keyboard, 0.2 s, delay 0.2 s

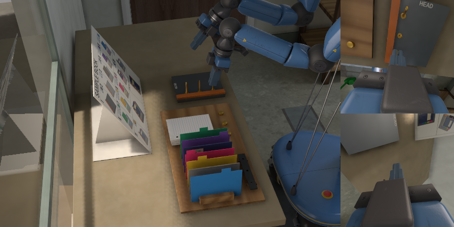R 45 999 1598, -63 77 -15, -76 -64 -11, 0. L 108 1055 1434, -25 97 -3, -14 0 99, 3. Base. Camera 1109, -3 64 77, 100 5 0

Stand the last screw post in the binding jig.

L> z17
